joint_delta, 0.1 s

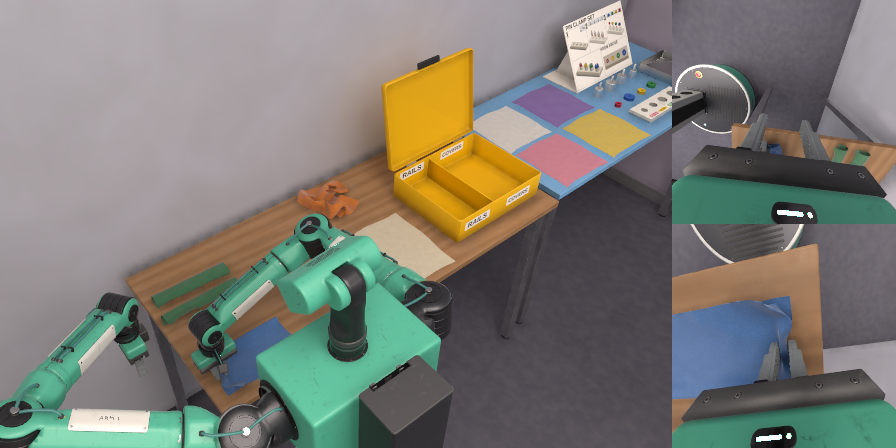R joints 85 -1 -108 90 84 -75 93, 473 121 13, 1 -5 -100, -1 100 -5, 14. L joints 120 59 -124 117 99 -76 -38, 509 313 185, 1 0 -100, 100 0 1, 49. Torso joints 619. Base. Camera -563 489 1519, 59 -44 -67, -61 -79 -1

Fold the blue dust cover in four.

R498504498504498502500495 B500500500
